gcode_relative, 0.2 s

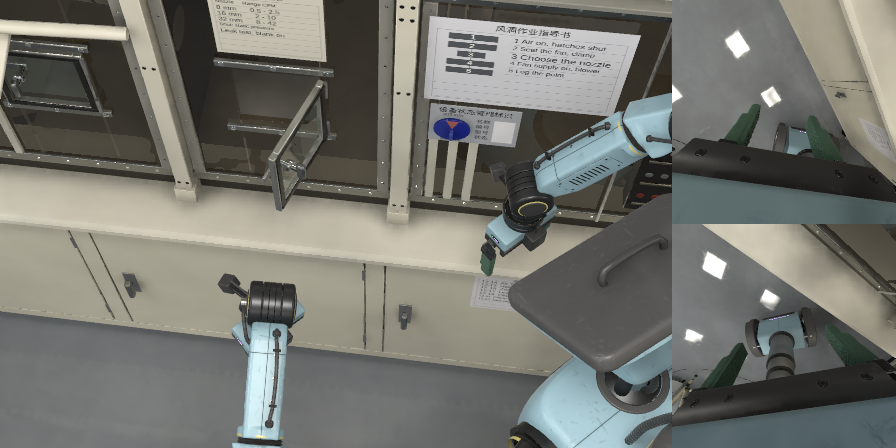R 343 -97 980, 0 0 -100, 0 -100 0, 110. L 481 328 960, 19 1 -98, 2 -100 -1, 64. Camera -173 618 2707, 38 -26 -89, -60 -80 -3

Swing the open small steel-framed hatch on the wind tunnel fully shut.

T2 G91 G1 X14.5 Y-23.4 Z11.1 A1.0 B-8.2 C0.4 S39.8
